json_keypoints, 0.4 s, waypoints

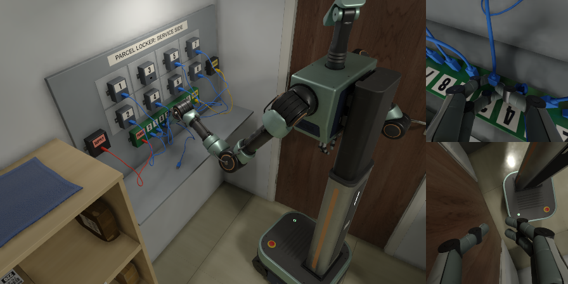R 100 -257 780, -25 -4 -97, 14 99 -8, 27, tips 0 -23 145, 12 22 147, -12 21 146. L 696 328 992, 73 -11 -67, -18 92 -36, 0, tips 0 5 141, 12 -18 149, -12 4 140. Base. Camera -398 1008 1849, 59 -52 -62, -69 -72 -5
{"right": {"points": [130.5, -252.5, 896.0, 97.0, -280.5, 781.7, 103.8, -234.1, 778.1], "thumb": [0.0, -22.5, 145.4], "index": [11.5, 22.1, 146.6], "middle": [-11.5, 21.0, 146.3]}, "left": {"points": [608.2, 342.1, 1072.2, 694.1, 337.5, 988.1, 697.8, 319.2, 995.2], "thumb": [0.0, 5.0, 141.3], "index": [11.5, -17.9, 148.7], "middle": [-11.5, 4.2, 139.8]}, "base": [0.0, 0.0, 0.000]}

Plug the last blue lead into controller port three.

{"right": {"points": [130.5, -252.5, 895.9, 97.1, -280.3, 781.6, 103.8, -234.3, 778.0], "thumb": [0.0, -22.6, 145.4], "index": [11.5, 22.4, 146.9], "middle": [-11.5, 20.7, 146.2]}, "left": {"points": [573.4, 328.1, 1073.0, 659.3, 325.3, 988.7, 663.4, 307.1, 995.8], "thumb": [0.0, -18.4, 127.2], "index": [11.5, 15.4, 132.8], "middle": [-11.5, 13.6, 134.9]}, "base": [-0.3, -0.1, 0.001]}
